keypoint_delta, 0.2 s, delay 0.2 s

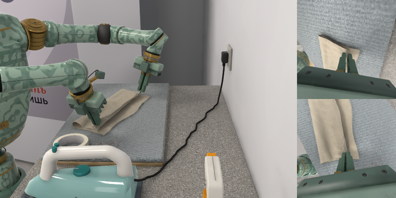R -188 460 990, 18 91 38, 91 0 -42, 3. L -45 459 1289, -32 94 -9, 86 25 -44, 7. Camera 527, -1 37 93, 100 4 0

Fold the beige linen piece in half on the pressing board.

R516513491497501502505501498 L522514493497498503505501499
